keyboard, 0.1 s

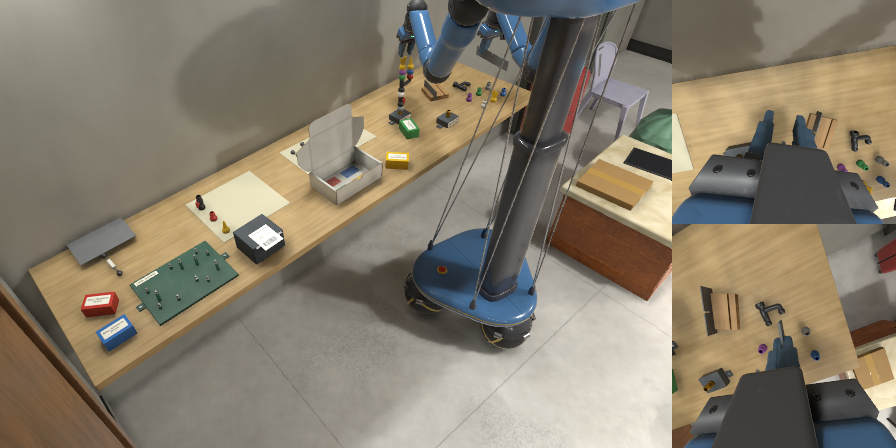R 592 974 2032, -13 97 22, 88 1 48, 2. L 254 960 2013, -13 94 32, 93 0 37, 30. Base. Camera 2049, -3 70 71, 100 4 0

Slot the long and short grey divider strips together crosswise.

R> x2 L> d22 f17 w4 e1
